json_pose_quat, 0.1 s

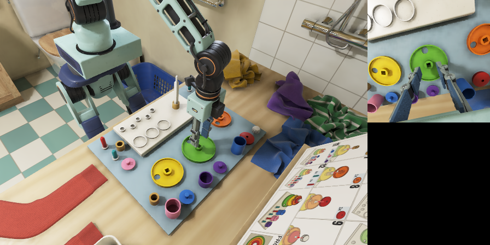R 571 25 76, -1 0 -100, -6 100 0, 40. Base. Camera 839 -351 634, -46 50 -74, 70 71 4
{"arm": {"position": [0.571, 0.025, 0.076], "rotation": [0.003, 0.029, -1.000, -0.001], "gripper": 0.040}, "base": [0.000, 0.000, 0.000]}

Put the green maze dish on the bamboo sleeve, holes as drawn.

{"arm": {"position": [0.571, 0.025, 0.064]}}
